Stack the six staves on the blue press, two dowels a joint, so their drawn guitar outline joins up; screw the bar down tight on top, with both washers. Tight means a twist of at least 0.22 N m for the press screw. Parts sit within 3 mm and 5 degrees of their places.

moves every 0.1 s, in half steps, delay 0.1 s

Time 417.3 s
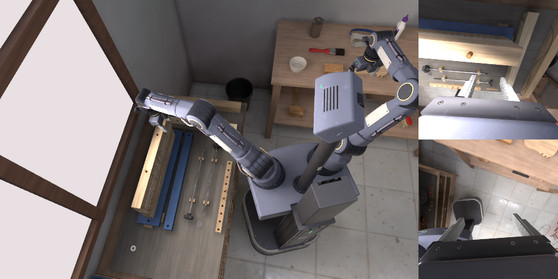C563 R652782464500600500598500520110e653709388 L422810429520598496519500598060e473728392

L583556551
L583558551
L583558551
L583558551
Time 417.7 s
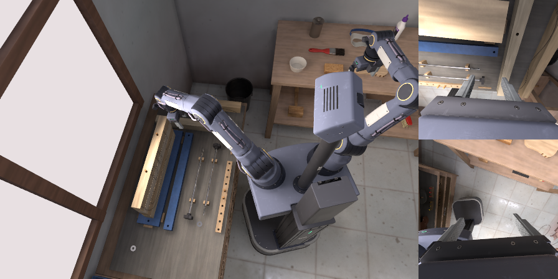C563 R652782464500600500598500520110e653709387 L440822440520598496519501598061e478726396

L581556552
L581558552
L579556550
L576552546
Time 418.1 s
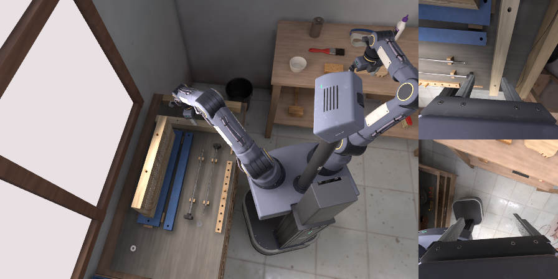C563 R652782464500600500598500520110e653709387 L457835451520598496519501598061e481728403

L557538534
L537524521
L516510509
L507502503
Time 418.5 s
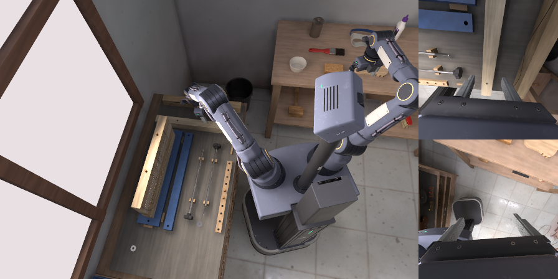C563 R652782464500600500598500520110e653709387 L467842458520598496519500598061e484731410

hold
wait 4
L497500496
hold
hold
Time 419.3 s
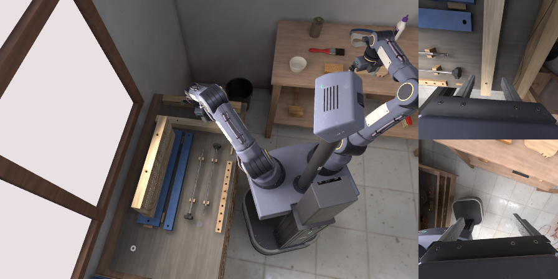C563 R652782464500600500598500520110e653709387 L467842458520598496519500598061e484732411

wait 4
L490502500500500502500
L474510503502500508500
L449522508503500516500
L429530514506500521500
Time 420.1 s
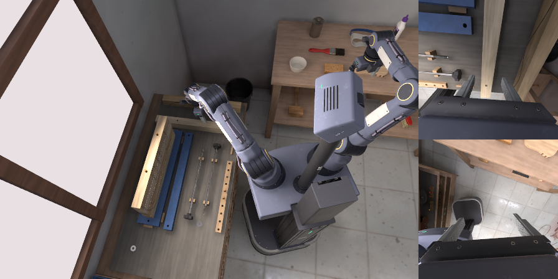C563 R652782464500600500598500520110e653709387 L465844459518598496519500598061e484733411

L425542514506500521500
L435552511504500520500
L456558506503500514500
L478560502502500508500
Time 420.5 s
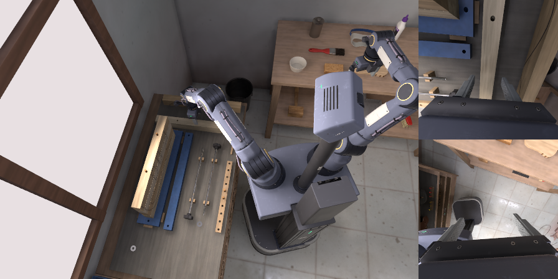C563 R652782464500600500598500520110e653709387 L450852462504600499519500598061e481739416

L492560500
L500558498
L502546498
L500530500
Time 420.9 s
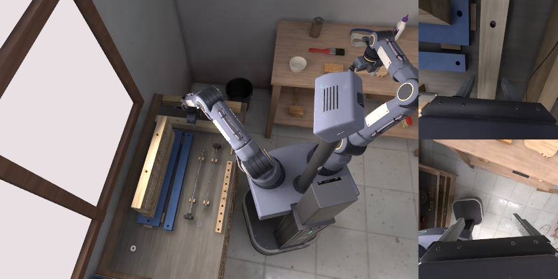C563 R652782464500600500598500520110e653709387 L447865462500600499519501598061e479748421

L500514500
hold
hold
L502498498500500500460
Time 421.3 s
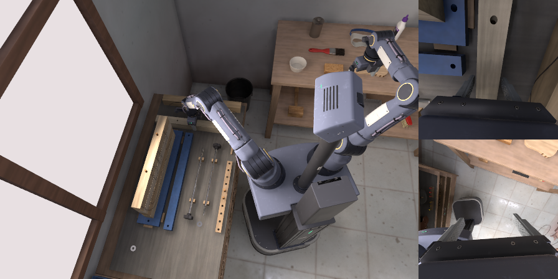C563 R652782464500600500598500520110e653709387 L447870462500600500519500598061e478751423

L502498498500500500460
L502498498500500500460
hold
L500498498500500500460
L500498500502500500460
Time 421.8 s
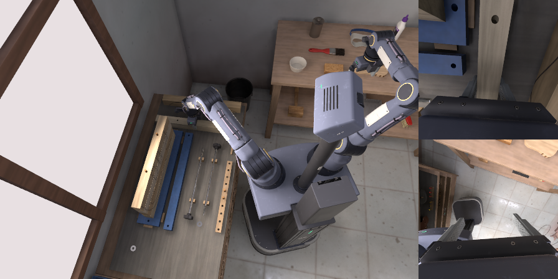C563 R652782464500600500598500520110e653709387 L447870462500600500519500598044e478751423

L500498500500500500490
L500498500500500500490
L500498500500500500490
hold
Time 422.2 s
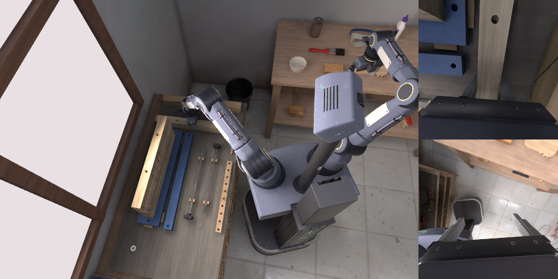C563 R652782464500600500598500520110e653709387 L447870462500600500519500598044e478751423

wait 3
L500484498
L500466498
L500440498
L502420498
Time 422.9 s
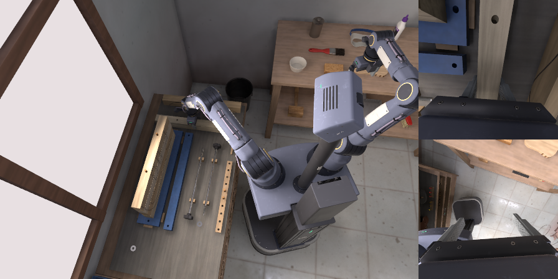C563 R652782465500600500598500520110e653709387 L447867462501600500519500598044e478749422

L502426500
L502448500
L502474498
hold
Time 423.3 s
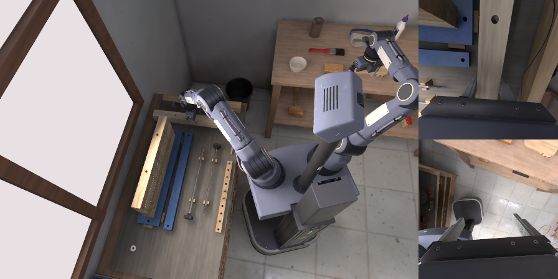C563 R652782464500600500598500520110e653709387 L447854462501600500519500598044e481741418

hold
hold
L499480496500498502500
L497460494
L496428491502494500500
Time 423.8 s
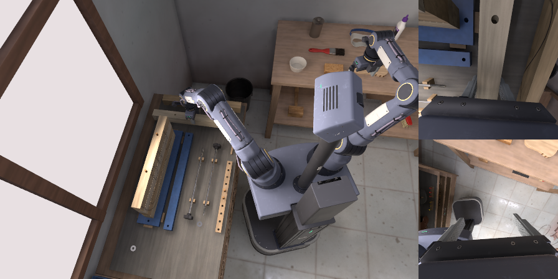C563 R652782464500600500598500520110e653709387 L447853462500600500519500598044e482740417

L493406485502492500500
L491392483500490500500
L490386481498490500500
L491386483500492500500
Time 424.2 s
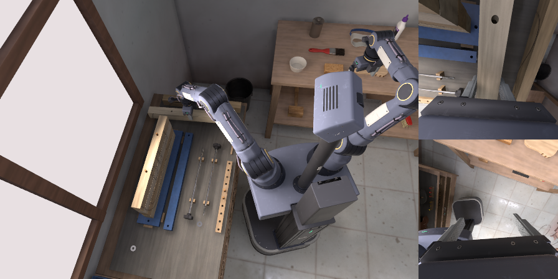C563 R652782464500600500598500520110e653709387 L445836459500600500513500599044e485730410

L490386481500490502500
L485388474500486502500
L479398463500480500500
L470418451500472500500
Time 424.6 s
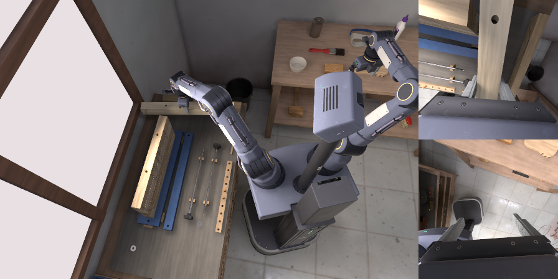C563 R652782464500600500598500520110e653709387 L443813456500600500505500600044e489722400

L464442442500466500500
L461462436500464500500
L461474434500464500500
L460482432500462502500
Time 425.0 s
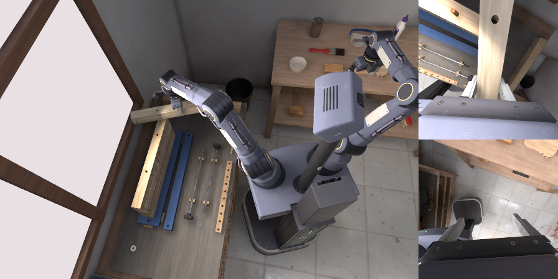C563 R652782464500600500598500520110e653709387 L436800444501600500482500598044e489717392

L461484434500462502500
L461486434500464500500
L461486434500464500500
L461488436498464500500
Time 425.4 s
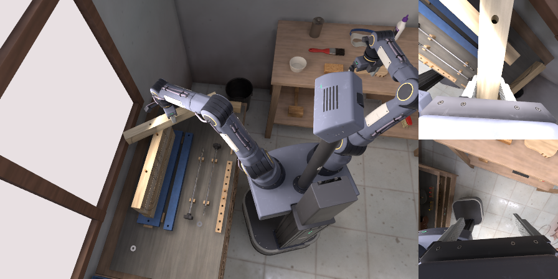C563 R652782464500600500598500520110e653709387 L427797431500600500455500589044e488716387

L461488436498464502500
L461488434500462502500
L463488434500464502500
L462488432500462500500
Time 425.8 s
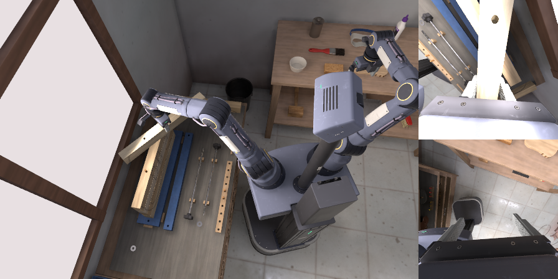C563 R652782464500600500598500520110e653709387 L419796417500600500432500574044e487716384

L461488434498462500500
L461490434498464500500
L461490436500464502500
L463490434500462502500
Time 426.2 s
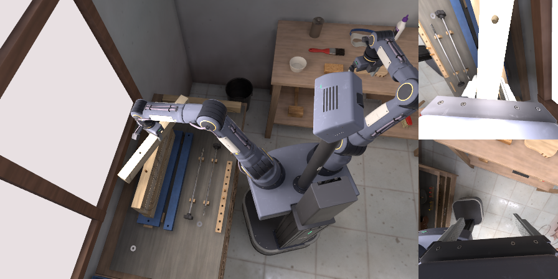C563 R652782464500600500598500520110e653709388 L410795404500600500414500552044e483718383

L463492434500462500500
L466504439498468500500
L469516447498472500500
L484526470498484500500
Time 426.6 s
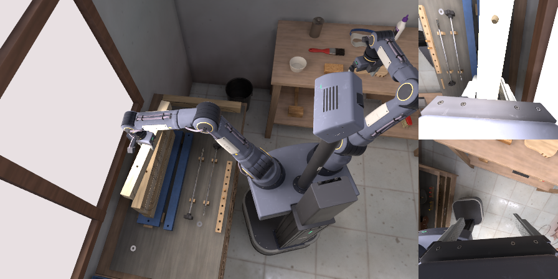C563 R652782464500600500598500520110e653709388 L402795391500600500404500527044e478721383

L495526487500494502500
L504514499500500502500
hold
hold
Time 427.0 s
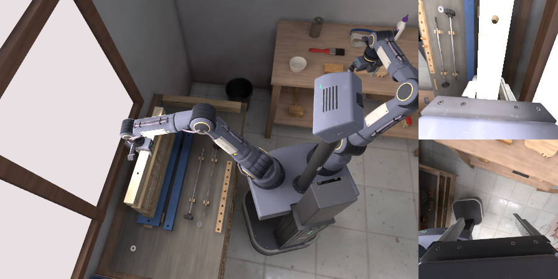C563 R652782464500600500598500520110e653709388 L399801387500600500402500520044e476723384

hold
hold
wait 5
L506502497
L506512497
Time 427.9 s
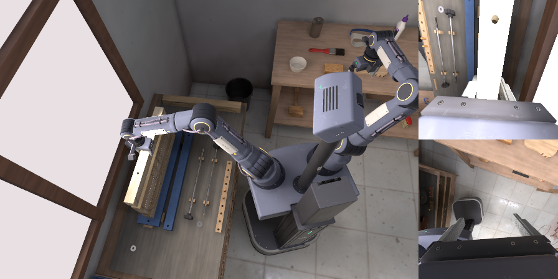C563 R652782464500600500598500520110e653709388 L399801387500600500402500520044e476723384

L504518497
L502518498
L502508498
hold
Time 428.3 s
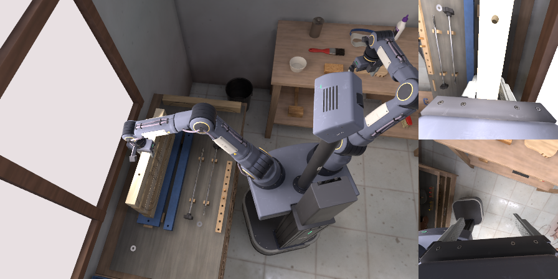C563 R652782464500600500598500520110e653709388 L400805387500600500402500520044e475724384

hold
hold
hold
L504500497
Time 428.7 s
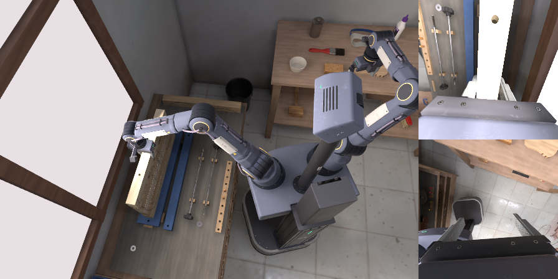C563 R652782464500600500598500520110e653709388 L400806387500600500402500520044e475724385

L504506497
L504510497
L504512497500500500516
L504508497
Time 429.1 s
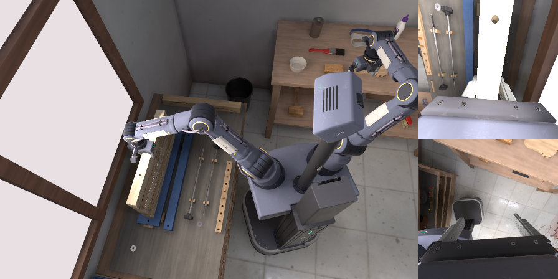C563 R652782464500600500598500520110e653709388 L400808387500600500402500520044e475725385

L502500498500500500500
hold
hold
hold
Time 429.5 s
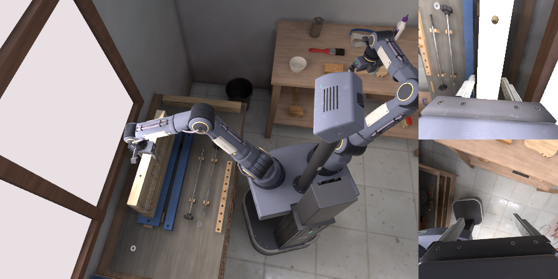C563 R652782464500600500598500520110e653709388 L400809387500600500402500520060e474725385

L504496497
L504482497
L502466498
L504444497
L511434494500504500468
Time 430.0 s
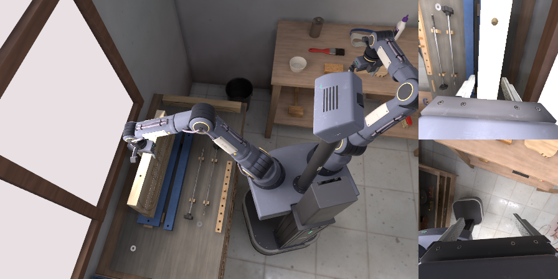C563 R652782464500600500598500520110e653709388 L400805387500600500402500520060e475724384

L536446485502518500500
L559476476504530499500
L572498470506536497500
L573512468506538497500
